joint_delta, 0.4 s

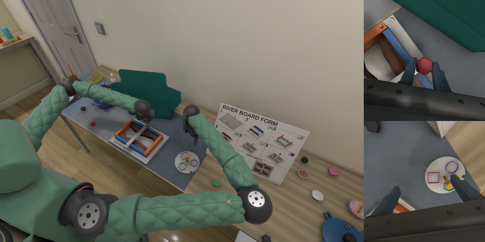R joints 111 70 -110 120 -85 86 -92, 649 -397 153, 0 0 -100, -64 -76 0, 105. L joints 92 20 -95 111 -110 97 -61, 709 -64 113, 34 20 -92, 50 -87 0, 31. Torso joints 654. Base. Camera 22 -593 1039, 61 25 -75, 36 -93 -1

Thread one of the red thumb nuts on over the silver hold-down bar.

R500499500500500500500500 L486499489497484492508469 B500500500
